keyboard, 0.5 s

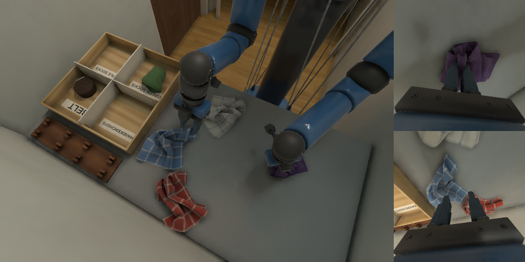R -47 575 252, -13 97 -20, 82 -1 -57, 39. L 261 702 159, 22 97 3, 97 -22 14, 13. Base. Camera 731, -4 93 37, 100 4 0

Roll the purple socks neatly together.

L> d3 x6
